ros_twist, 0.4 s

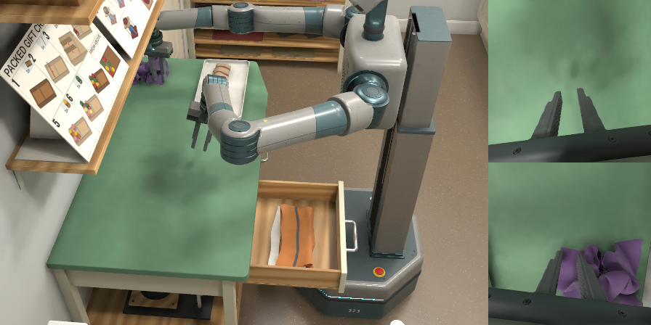R 837 -280 819, 0 0 -100, 98 -18 0, 28. L 605 160 861, 26 0 -97, 97 0 26, 30. Base. Camera 298 1636 2195, 8 -72 -69, -100 -9 -2

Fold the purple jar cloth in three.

right_twist: {linear: {x: -0.001, y: 0.000, z: -0.007}, angular: {x: 0.00, y: 0.00, z: 0.00}}
right_gripper: {position: 0.028}
left_twist: {linear: {x: 0.000, y: 0.000, z: 0.000}, angular: {x: 0.00, y: 0.00, z: 0.00}}
left_gripper: {position: 0.030}
cmd_vel: {linear: {x: 0.000, y: 0.000}, angular: {z: 0.000}}
